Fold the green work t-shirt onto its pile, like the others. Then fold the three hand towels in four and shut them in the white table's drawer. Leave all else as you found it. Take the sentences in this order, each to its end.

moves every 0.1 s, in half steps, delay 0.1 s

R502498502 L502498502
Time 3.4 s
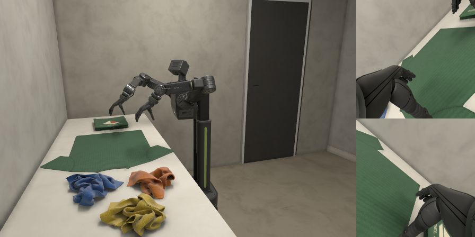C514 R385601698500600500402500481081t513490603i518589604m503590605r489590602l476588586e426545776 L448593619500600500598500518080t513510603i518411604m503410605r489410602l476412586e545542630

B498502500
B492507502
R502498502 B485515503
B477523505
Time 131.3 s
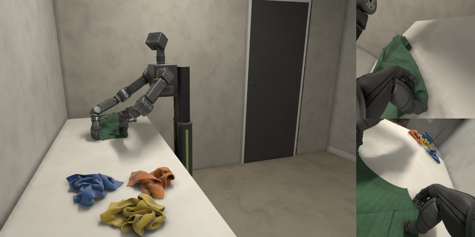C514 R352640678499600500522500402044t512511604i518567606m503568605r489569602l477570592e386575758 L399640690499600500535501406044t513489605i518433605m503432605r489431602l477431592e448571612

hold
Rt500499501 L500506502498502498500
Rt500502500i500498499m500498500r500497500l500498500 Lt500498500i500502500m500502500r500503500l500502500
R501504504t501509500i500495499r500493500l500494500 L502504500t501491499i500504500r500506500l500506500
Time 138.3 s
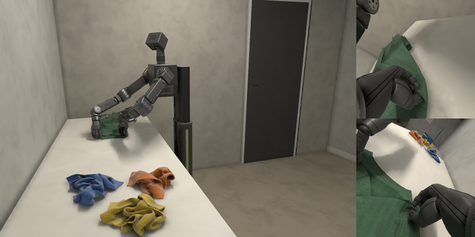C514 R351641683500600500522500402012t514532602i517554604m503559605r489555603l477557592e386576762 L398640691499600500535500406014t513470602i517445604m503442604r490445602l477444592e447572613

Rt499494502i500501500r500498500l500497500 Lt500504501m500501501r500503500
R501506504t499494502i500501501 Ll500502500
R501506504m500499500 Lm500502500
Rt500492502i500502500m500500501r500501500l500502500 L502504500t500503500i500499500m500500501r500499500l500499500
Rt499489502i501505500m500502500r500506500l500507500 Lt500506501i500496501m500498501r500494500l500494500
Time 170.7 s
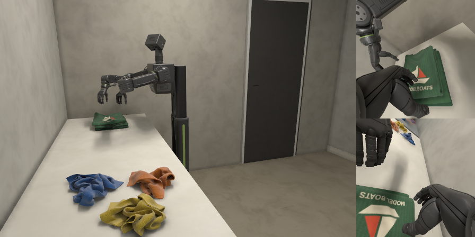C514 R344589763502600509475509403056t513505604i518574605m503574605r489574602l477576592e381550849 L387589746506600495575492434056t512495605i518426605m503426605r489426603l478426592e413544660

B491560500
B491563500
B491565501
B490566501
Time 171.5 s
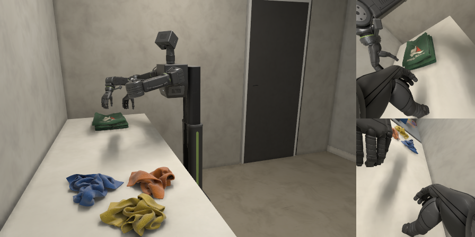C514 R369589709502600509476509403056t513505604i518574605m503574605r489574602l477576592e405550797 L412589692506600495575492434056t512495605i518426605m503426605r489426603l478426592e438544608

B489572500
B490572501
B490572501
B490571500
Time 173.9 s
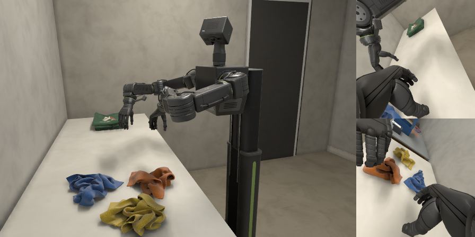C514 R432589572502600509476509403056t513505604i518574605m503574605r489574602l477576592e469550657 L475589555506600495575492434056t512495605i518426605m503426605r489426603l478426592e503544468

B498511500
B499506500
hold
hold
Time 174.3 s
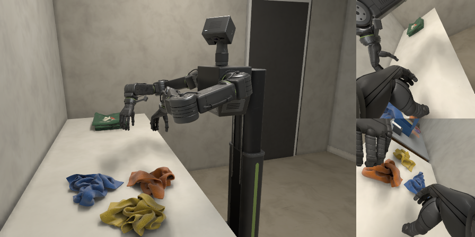C514 R434589568502600509476509403056t513505604i518574605m503574605r489574602l477576592e472550653 L478589551506600495575492434056t512495605i518426605m503426605r489426603l478426592e505544464

B501500500
B507504500
B518512499
B530519499
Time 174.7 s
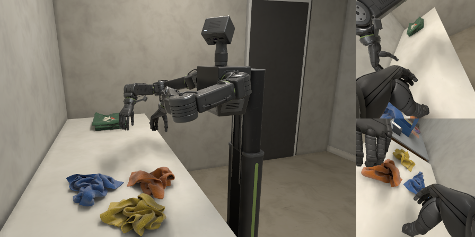C514 R433589568501600509476509403056t513505604i518574605m503574605r489574602l477576592e471550652 L476589551506600495575492434056t512495605i518426605m503426605r489426603l478426592e504544463

B539524499
B541525499
B537523498
B527516498
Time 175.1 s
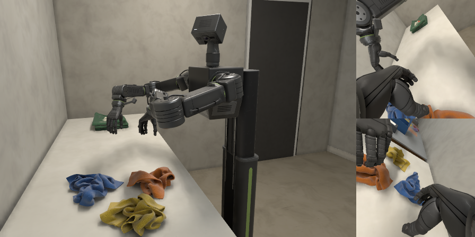C514 R419590552502600509476510404056t513505604i518574605m503574605r489574602l477576592e459550639 L462590535506600495575492434056t512495605i518426605m503426605r489426603l478426592e493544450

B513508499
hold
hold
hold
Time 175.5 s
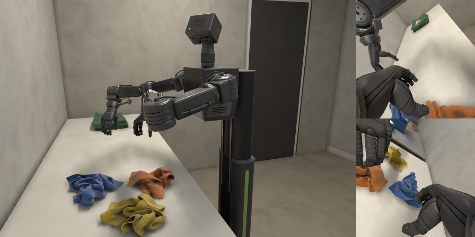C514 R417589549502600509475509404056t513505604i518574605m503574605r489574602l477576592e455549634 L460589532506600495574492434056t512495605i518426605m503426605r489426603l478426592e486544444

hold
hold
hold
hold
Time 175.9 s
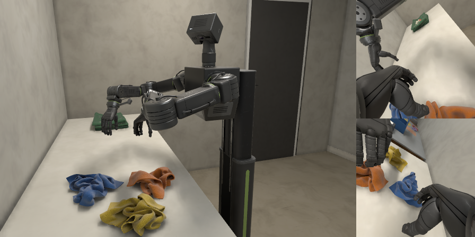C514 R416590549502600509475509404056t513505604i518574605m503574605r489574602l477576592e454550633 L459590532506600495575492434056t512495605i518426605m503426605r489426603l478426592e487544444

hold
hold
hold
hold
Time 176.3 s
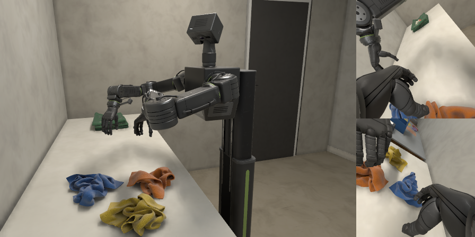C514 R416589549502600509475509404056t513505604i518574605m503574605r489574602l477576592e454550633 L459589532506600495575492434056t512495605i518426605m503426605r489426603l478426592e487544444

R504500491500498500500t500498500i500502500m500502500r500502500l500502499 L503498485500498500500t500503500i500497500m500497500r500497500l499496499
R509502482498494500500t500499500i500501500m500501500r500501500l500501500 L505496473500496502500
R512508469496488501500 L507492450502492502500l499496499
R516514456496484501500t500501500r500498500l500499500 L509490431503490504500
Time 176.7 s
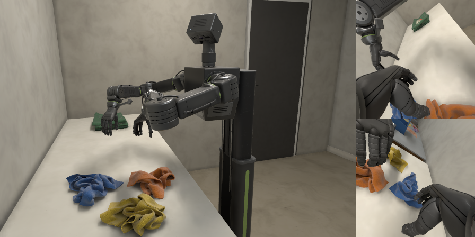C514 R417590548502600508477509403058t513504604i518575605m503575605r489575602l477576591e454550633 L459589530506600495575493435060t512497605i518424605m503424605r489423603l477423591e488544443

R518522444494480501500t500507500i500496500m500498500 L511488410503486504500
R520528437494476501500t500502500i500498500r500497500l500497500 L514488393503484506500
R522536433494474499500t500507500i500496500m500498500r500497500 L516488383503482506500
R522540433492472500500t501518498i499490500m500494499r500496500l500497500 L518490380503482506500
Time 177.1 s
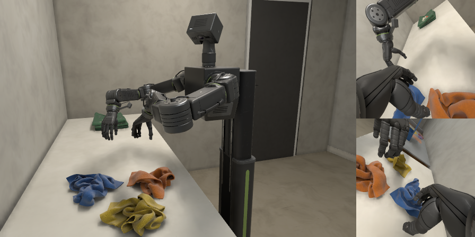C514 R419594539501600506489506401052t513508605i518572605m503573605r490573602l477573592e452553627 L461587515503600498581496441061t512497605i518423605m503424605r489423603l477422591e499543432

R520546433492474500500t500501500i500497500m500496500 L519492378503480504500e625478431
R520550435492472502500t500509499i500494500m500495500r500497500l500497500 L521494378503480504500e629474442
R518554435494472501500t499493501i500501500m500498501 L523496377501482504500e633470452
R518560437496470501500t500497500i500499500m500498500r500497500l500498500 L527498375500486502500
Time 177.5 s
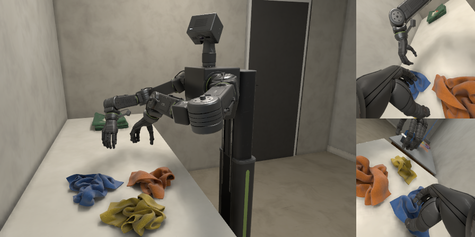C514 R422602527500600502505502400038t513517604i518566605m503568605r490569602l477570592e450558618 L463586495501600500587499450061t512497605i518423605m503424605r489423603l477422591e519540419

R517566438498468500500i500501500 L529498374500488500500
R517574440498468500500t500499500i500499500m500498500r500498500l500498500 L528498372500488500500
R516580446498468500500 L528498381498490500500
R514584455498470500500m501500500r500499500 L526500391498490500500
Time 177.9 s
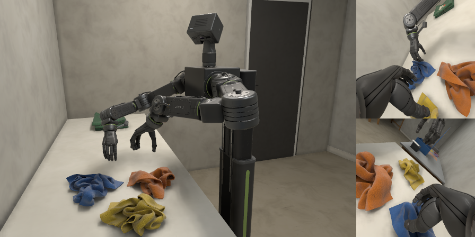C514 R424613517501600500523500403040t513513604i518566605m503566605r490566602l477568592e449564607 L468586473500600501590500456061t512497605i518423605m503424605r489423603l477422591e542536414

R510582468500474502500t500501500i500499500m500499500 L522500412
R506578478500482502500 L518498435
R504566489500488502500 L514498457
R501552496 L511498473
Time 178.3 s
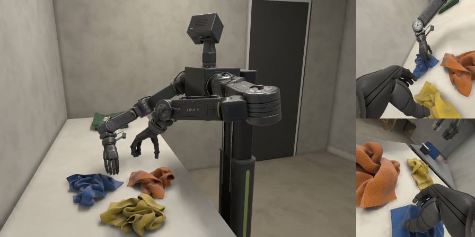C514 R426627511500600501536500407039t513514604i518565605m503565605r490566602l477567592e450570596 L471586459500600500591500460061t512497605i518423605m503424605r489423603l477422591e557533415

R502530500498496500500
L503498495500498500500
hold
hold
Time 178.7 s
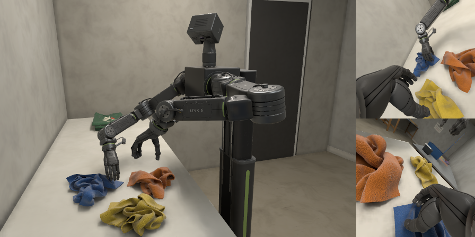C514 R426632510500600500539500408038t513514604i518565605m503565605r490566602l477567592e452573592 L472586456500600500592500460061t512497605i518423605m503424605r489423603l477422591e560532415

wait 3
R501500504 L501498506
hold
hold
R501498504
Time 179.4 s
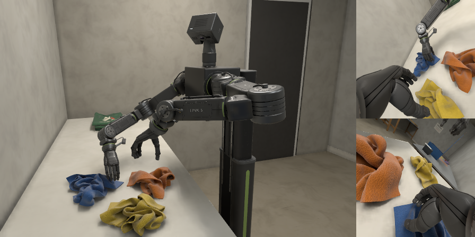C514 R426632510500600500539500408038t513514604i518565605m503565605r490566602l477567592e452573592 L472586456500600500592500460061t512497605i518423605m503424605r489423603l477422591e560532415

hold
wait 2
R501502504
R503508504e497496496
R503516506
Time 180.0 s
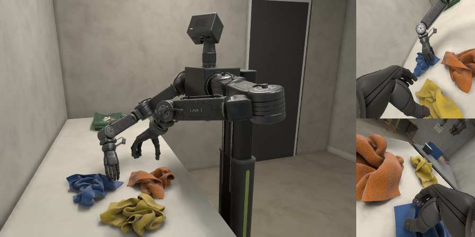C514 R426632511500600500539500408038t513514604i518565605m503565605r490566602l477567592e452573593 L472586456500600500592500460061t512497605i518423605m503424605r489423603l477422591e560532415

R503522507
R503528507500500502500
R505528507
R505524507
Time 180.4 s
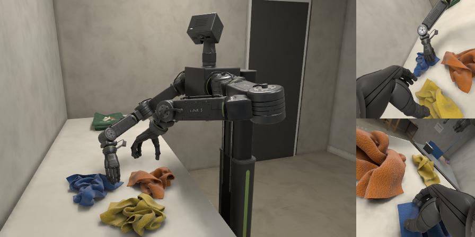C514 R426636511500600500539500408038t513514604i518565605m503565605r490566602l477567592e452573592 L472586456500600500592500460061t512497605i518423605m503424605r489423603l477422591e560532415

R503518507
hold
hold
hold
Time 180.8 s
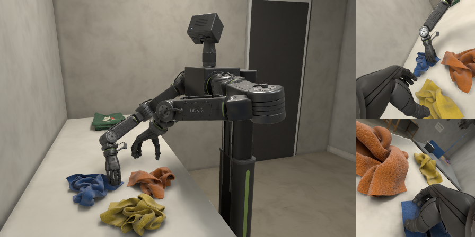C514 R426639512500600500539500408039t513514604i518565605m503565605r490566602l477567592e453575592 L472586456500600500592500460061t512497605i518423605m503424605r489423603l477422591e560532415

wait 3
R502502502
hold
hold
Rm501500500
R500502502
hold
hold
R503502504t500502500i500498500m500498500r500498500l500497500
Rt501512498i500493499m500497500r500494500l500494500
